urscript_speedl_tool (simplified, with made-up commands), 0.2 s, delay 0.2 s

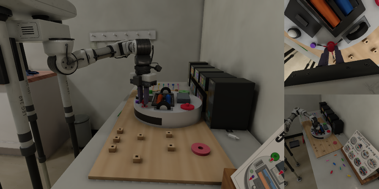R 0 227 661, 0 100 0, 75 0 -66, 20. Base. Camera 339, -1 29 96, 100 2 0

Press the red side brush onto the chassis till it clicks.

speedl(in_tool([-0.001, 0.001, 0.005, 0.00, 0.00, 0.00]), a=5)
rq_move(255)
set_base([0.000, 0.000, 0.00])
